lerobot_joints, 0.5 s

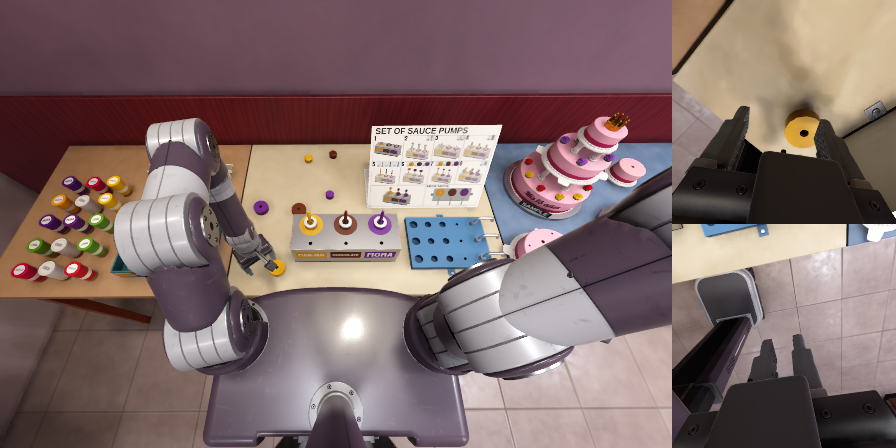R joints 71 -11 30 127 0 34 -71, 139 -413 318, 0 0 -100, 0 -100 0, 21. L joints 12 38 47 105 2 -9 25, 303 241 60, -1 1 -100, 63 -78 -1, 74. Torso joints 848. Base. Head 0 62. Camera 6 0 885, 47 0 -88, 0 -100 0
{"right_j1.pos": 70.6, "right_j2.pos": -10.6, "right_j3.pos": 29.8, "right_j4.pos": 126.6, "right_j5.pos": -0.4, "right_j6.pos": 34.0, "right_j7.pos": -70.6, "right_grip.pos": 22, "left_j1.pos": 11.9, "left_j2.pos": 37.9, "left_j3.pos": 46.7, "left_j4.pos": 104.8, "left_j5.pos": 2.3, "left_j6.pos": -9.1, "left_j7.pos": 24.7, "left_grip.pos": 79, "t1.pos": 847.9, "forward.pos": 0.0, "left.pos": 0.0, "turn_left.pos": 0.0, "pan.pos": 0.0, "tilt.pos": 61.9}

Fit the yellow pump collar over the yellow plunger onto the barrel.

{"right_j1.pos": 70.7, "right_j2.pos": -10.6, "right_j3.pos": 29.8, "right_j4.pos": 126.6, "right_j5.pos": -0.3, "right_j6.pos": 34.0, "right_j7.pos": -70.6, "right_grip.pos": 22, "left_j1.pos": 6.6, "left_j2.pos": 36.2, "left_j3.pos": 48.0, "left_j4.pos": 105.1, "left_j5.pos": -0.6, "left_j6.pos": -8.7, "left_j7.pos": 53.5, "left_grip.pos": 79, "t1.pos": 847.9, "forward.pos": 0.0, "left.pos": 0.0, "turn_left.pos": 0.0, "pan.pos": 0.0, "tilt.pos": 61.9}
